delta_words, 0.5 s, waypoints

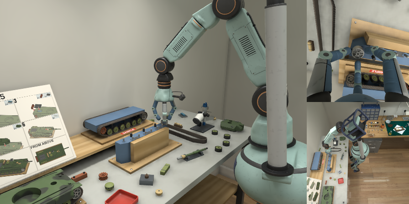R 49 403 1086, 1 100 0, -87 0 -50, 39, tips 0 -28 146, 24 14 146, -24 13 146. Base. Camera 530, 0 28 96, 100 0 0

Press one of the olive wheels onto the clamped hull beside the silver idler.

R right 49 up 19 away 65 tipnear 1 cw 5 tipright 1 open 4t500498501i501501500m498501501 B500500500
